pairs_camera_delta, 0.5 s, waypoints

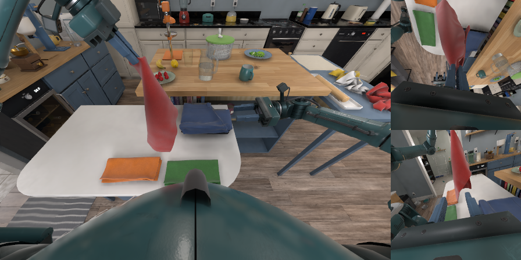R 158 -62 480, -99 7 8, 0 -76 65, 44. L -170 -198 357, 42 42 81, 0 -89 46, 4. Base. Head 0 49. Camera 1401, 0 -66 -75

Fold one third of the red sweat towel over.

L: position x=+0 y=+0 z=+0 rotation rx=-0.4 ry=+0.0 rz=+0.0 grip=-4 | base forward=+0 left=+0 turn_left=+0.0
